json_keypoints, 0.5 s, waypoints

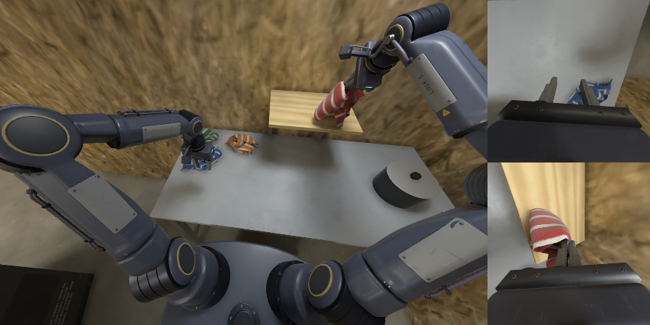R 626 -259 467, 64 0 -76, 76 0 64, 3. L 429 237 182, 0 0 -100, 9 100 0, 45. Base. Head 8 52. Camera 47 10 730, 61 9 -79, 14 -99 0
{"right": {"points": [548.4, -259.4, 558.4, 617.0, -259.4, 459.3, 634.6, -259.3, 474.2]}, "left": {"points": [428.7, 237.2, 301.6, 431.4, 269.3, 181.5, 425.6, 204.6, 181.7]}, "base": [0.0, 0.0, 0.000], "head": [0.140, 0.907]}

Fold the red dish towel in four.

{"right": {"points": [492.1, -229.3, 561.4, 542.2, -229.6, 451.9, 559.6, -229.5, 461.6]}, "left": {"points": [428.7, 237.2, 301.5, 431.4, 269.4, 181.5, 425.7, 204.7, 181.6]}, "base": [0.0, -0.1, 0.000], "head": [0.138, 0.907]}
